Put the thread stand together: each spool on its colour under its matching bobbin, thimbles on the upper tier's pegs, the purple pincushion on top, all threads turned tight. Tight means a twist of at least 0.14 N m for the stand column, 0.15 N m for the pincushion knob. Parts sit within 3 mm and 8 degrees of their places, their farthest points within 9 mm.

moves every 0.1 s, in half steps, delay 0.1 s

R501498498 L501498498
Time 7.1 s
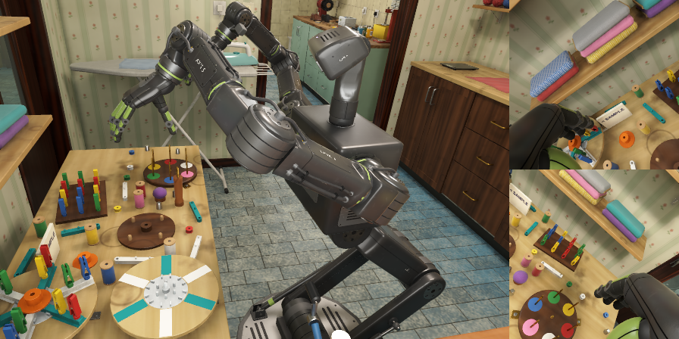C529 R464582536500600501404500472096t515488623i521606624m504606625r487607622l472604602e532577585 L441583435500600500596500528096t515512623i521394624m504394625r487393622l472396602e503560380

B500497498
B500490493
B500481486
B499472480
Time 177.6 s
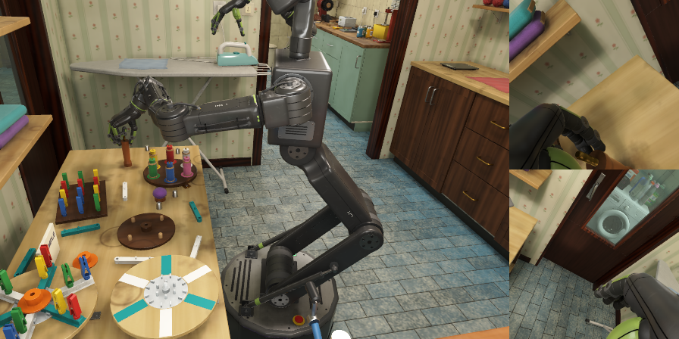C529 R476559637500600500400500507096t515488623i521606624m504606625r487607622l472604602e556554660 L390641541500600500598500521021t515470624i523435625m507435625r490460560l479459554e450594478

L501480498
L503460499r500499497l500500498
L505434498
L508414494e492452497
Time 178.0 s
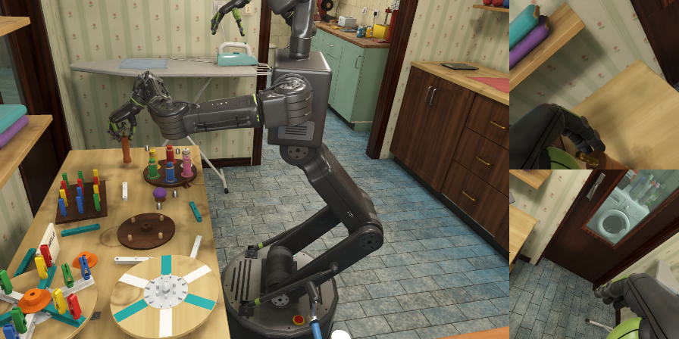C529 R476559637500600500400500507096t515488623i521606624m504606625r487607622l472604602e556554660 L391635541500600500598500521021t515470624i523435625m507435625r490459558l479459552e449592478

L525410490500496500500r499499499l500499499
L539420486500492500500
L541444485500480500500
L536468487501468498500r500498499e499472510
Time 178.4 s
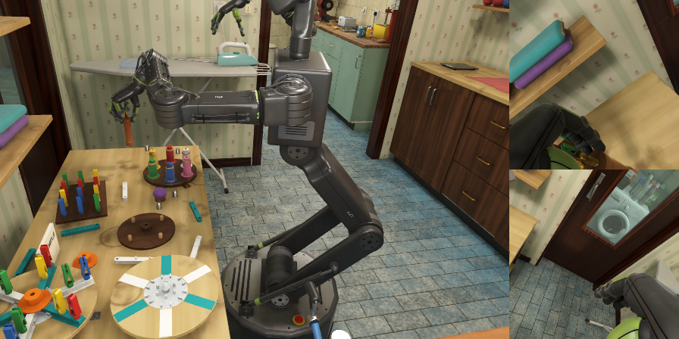C529 R476559637500600500400500507096t515488623i521606624m504606625r487607622l472604602e557554660 L396617539499600500597501526021t515470624i523435625m507435625r490458556l478458551e448583475

L536482489501462498500e497464514
L541486487500462500500e500458513
L548490483500462500500e501458509
L554490479498462499500e502460505
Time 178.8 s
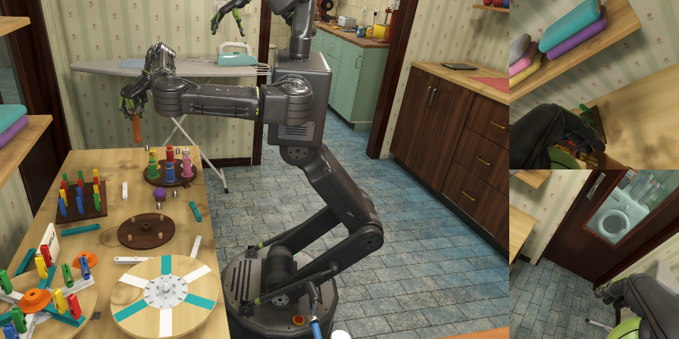C529 R476559637500600500400500507096t515488623i521606624m504606625r487607622l472604602e556554660 L405614537499600500586500552021t515470624i523435625m507435625r490457556l478458551e448576477

L558492478498462499500e502466505
L557494482500462500500e504458506
L551500482501462498500e507450511
L546500484501462498500e509452512
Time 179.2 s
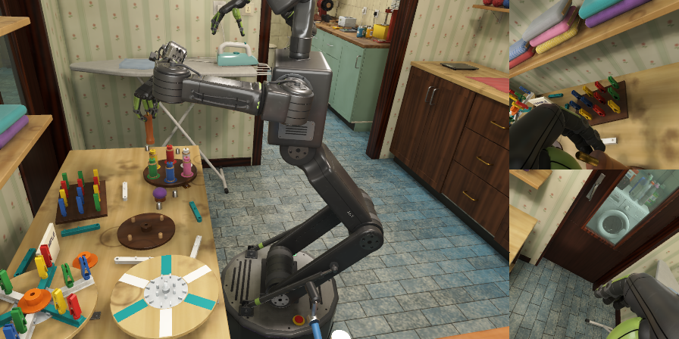C529 R476559637500600500400500507096t515488623i521606624m504606625r487607622l472604602e556555660 L418613533499600500564500577021t515470624i523435625m507435625r490457556l478458551e449565478

L541504487501462498500e509460518
L536510487501462498500e507468522
L536520487500464500500e507474517
L539532486500468500500e505482515
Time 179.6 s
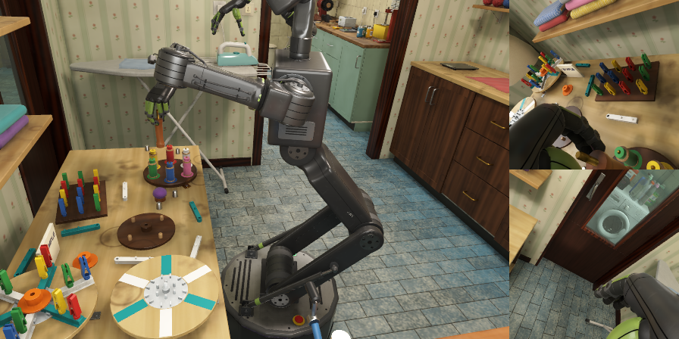C529 R476559637500600500400500507096t515488623i521606624m504606625r487607622l472604602e556554660 L425615531499600500543500591021t515470624i523435625m507435625r490457556l478458551e450558480

L536552487501470498500e504490520
L527566490501472498500e502500526
L515560495500478500500e502502526
L506542496500486500500e502500524
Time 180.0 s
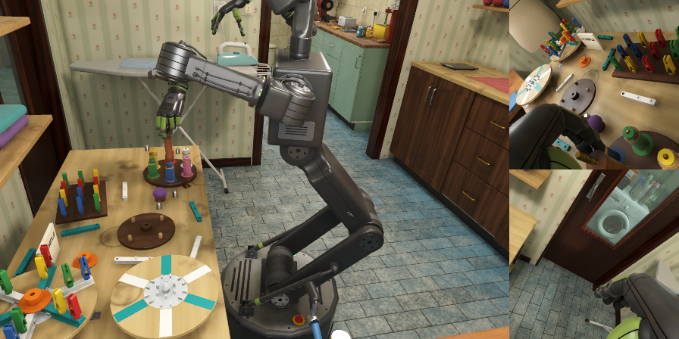C529 R476559637500600500400500507096t515488623i521606624m504606625r487607622l472604602e556554660 L432629529500600500520500598021t515470624i523435625m507435625r490457556l478458551e451556485

L501520496500494500500e502498513
hold
L501498498
hold
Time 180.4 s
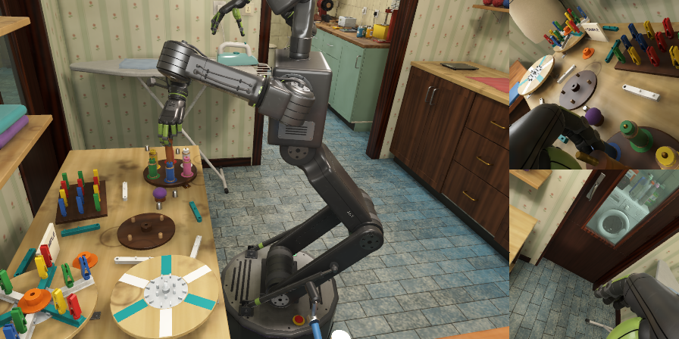C529 R476559637500600501400500507096t515488623i521606624m504606625r487607622l472604602e556554660 L432632528500600500517500599021t515470624i523435625m507435625r490457556l478458551e451556486

hold
L501502503
L501506504
L499510502
L501512498
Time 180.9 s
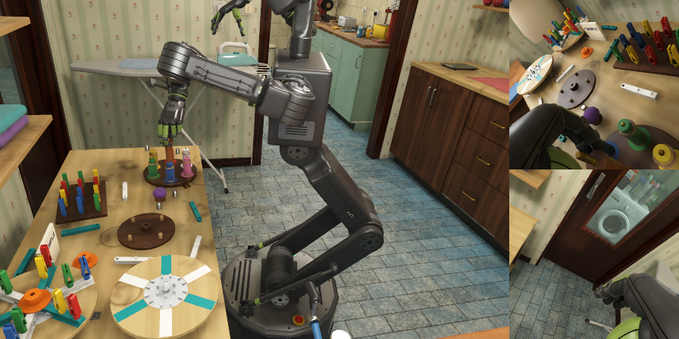C529 R476559637500600500400500507096t515488623i521606624m504606625r487607622l472604602e556554660 L432633529500600500517500599021t515470624i523435625m507435625r490457556l478458551e451557487

L503512497
L503512497
L501508496
L499502496
